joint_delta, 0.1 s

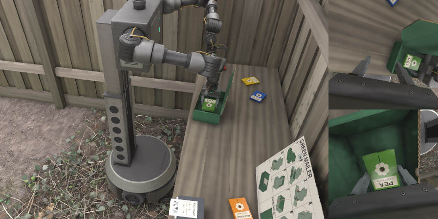R joints 79 -5 -115 79 -65 -6 91, 463 7 853, 0 -1 -100, -100 9 0, 74. L joints 91 41 -115 124 -53 -25 -13, 464 211 962, 26 -20 -94, 0 -98 21, 70. Torso joints 842. Base. Camera 454 -1369 1948, -15 75 -65, 98 20 1

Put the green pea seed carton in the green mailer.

R471489481453524495471498 L500501500500500501499500 B500500500
